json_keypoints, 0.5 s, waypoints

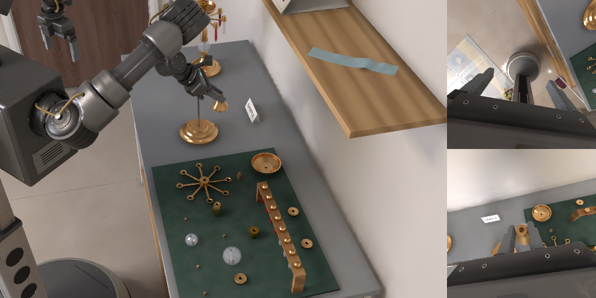R 571 -352 272, 55 -47 -69, -65 -76 0, 26. L 368 120 364, 0 0 -100, 0 -100 0, 110. Base. Camera -570 -1138 1312, 61 41 -68, 57 -82 1
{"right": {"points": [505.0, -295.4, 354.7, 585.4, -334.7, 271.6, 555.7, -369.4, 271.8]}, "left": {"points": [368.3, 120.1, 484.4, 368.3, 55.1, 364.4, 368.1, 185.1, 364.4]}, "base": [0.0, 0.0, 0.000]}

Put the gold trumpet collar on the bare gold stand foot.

{"right": {"points": [496.1, -196.8, 428.2, 583.0, -198.0, 344.9, 580.3, -218.2, 344.9]}, "left": {"points": [367.7, 120.4, 484.4, 367.8, 55.3, 364.4, 367.6, 185.3, 364.3]}, "base": [0.0, 0.0, 0.001]}
